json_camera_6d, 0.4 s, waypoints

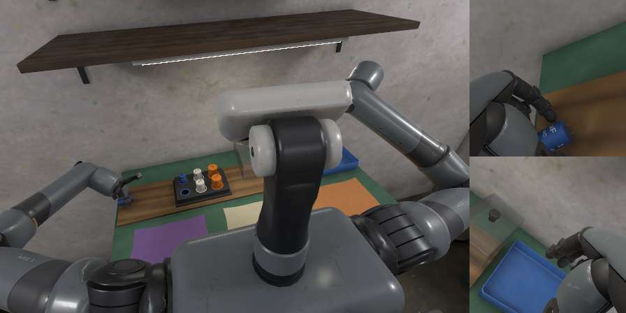R 284 -93 806, 4 80 60, -25 -58 78, 96, tips 17 -13 122, 29 106 124, 6 107 125, -18 107 121. L -416 161 949, 11 73 67, 62 48 -62, 22, tips 17 -20 124, 26 -73 125, 6 -44 75, -13 -41 66. Base. Camera 715, -4 -80 -61
{"right": {"position": [0.284, -0.093, 0.806], "rotation": [-0.968, 0.179, -0.175, -0.247, -0.579, 0.777], "gripper": 0.096, "thumb": [0.017, -0.013, 0.122], "index": [0.029, 0.106, 0.124], "middle": [0.006, 0.107, 0.125], "ring": [-0.018, 0.107, 0.121]}, "left": {"position": [-0.416, 0.161, 0.949], "rotation": [0.780, -0.482, 0.399, 0.616, 0.480, -0.625], "gripper": 0.022, "thumb": [0.017, -0.020, 0.124], "index": [0.026, -0.073, 0.125], "middle": [0.006, -0.044, 0.075], "ring": [-0.013, -0.041, 0.066]}, "base": [0.000, 0.000, 0.000]}

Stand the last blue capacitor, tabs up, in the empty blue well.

{"right": {"position": [0.284, -0.093, 0.806], "rotation": [-0.968, 0.179, -0.176, -0.248, -0.579, 0.777], "gripper": 0.096, "thumb": [0.017, -0.013, 0.122], "index": [0.029, 0.106, 0.124], "middle": [0.006, 0.107, 0.125], "ring": [-0.018, 0.107, 0.121]}, "left": {"position": [-0.413, 0.159, 0.949], "rotation": [0.702, -0.151, 0.696, 0.657, 0.514, -0.551], "gripper": 0.022, "thumb": [0.017, -0.020, 0.124], "index": [0.026, -0.073, 0.125], "middle": [0.006, -0.044, 0.074], "ring": [-0.013, -0.041, 0.066]}, "base": [0.000, 0.000, 0.000]}
